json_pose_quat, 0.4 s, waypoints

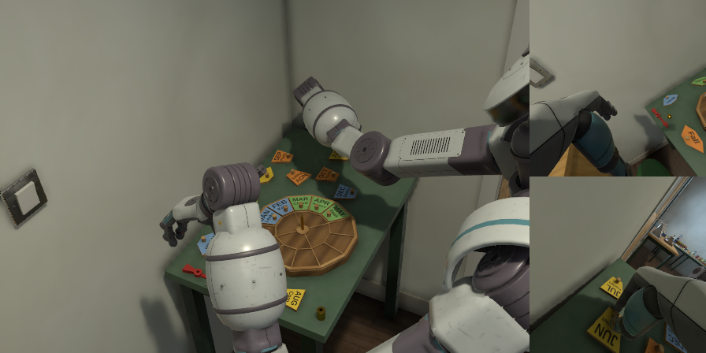R 690 -613 30, 0 0 -100, -98 -17 0, 1, tips 21 42 153, 24 74 155, 8 54 93. L 673 188 315, 0 0 -100, -100 0 0, 119, tips 21 14 152, 30 -130 154, 6 -130 154. Base. Camera 45 870 1205, 43 -66 -62, -86 -50 -8
{"right": {"position": [0.690, -0.613, 0.030], "rotation": [0.000, 0.766, -0.643, 0.002], "gripper": 0.001, "thumb": [0.021, 0.042, 0.153], "index": [0.024, 0.074, 0.155], "middle": [0.008, 0.054, 0.093]}, "left": {"position": [0.673, 0.188, 0.315], "rotation": [0.000, -0.707, 0.707, 0.000], "gripper": 0.119, "thumb": [0.021, 0.014, 0.152], "index": [0.030, -0.130, 0.154], "middle": [0.006, -0.130, 0.154]}, "base": [0.000, 0.000, 0.000]}

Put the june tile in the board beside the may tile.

{"right": {"position": [0.690, -0.612, 0.033], "rotation": [0.000, 0.767, -0.641, 0.002], "gripper": 0.000, "thumb": [0.022, 0.056, 0.149], "index": [0.026, 0.060, 0.150], "middle": [0.009, 0.054, 0.089]}, "left": {"position": [0.674, 0.188, 0.315]}}
